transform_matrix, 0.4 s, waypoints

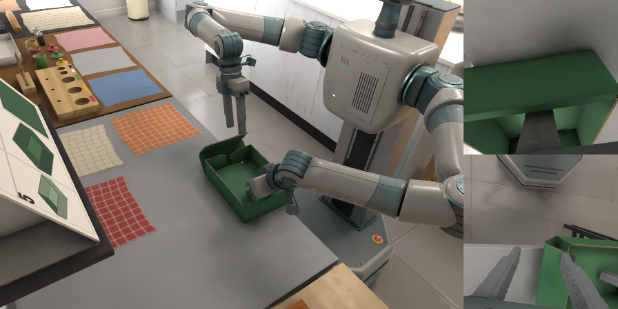R 473 -171 878, 3 26 -97, 10 96 26, 64. L 570 32 799, -5 -58 -81, 100 -10 1, 0. Base. Camera 1086 564 1549, -49 -60 -64, -79 61 4
right matrix: -0.994 0.102 0.030 0.473 0.107 0.961 0.256 -0.171 -0.003 0.258 -0.966 0.878; gripper: 0.064
left matrix: 0.085 0.995 -0.046 0.570 0.809 -0.096 -0.579 0.032 -0.581 0.012 -0.814 0.799; gripper: 0.000
base: 0.000 0.000 0.000

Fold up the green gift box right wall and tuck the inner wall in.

right matrix: -0.994 0.105 0.030 0.477 0.110 0.961 0.255 -0.129 -0.002 0.256 -0.967 0.874; gripper: 0.065
left matrix: 0.076 0.996 -0.046 0.570 0.818 -0.089 -0.568 0.031 -0.569 0.006 -0.822 0.792
base: 0.001 0.001 0.000
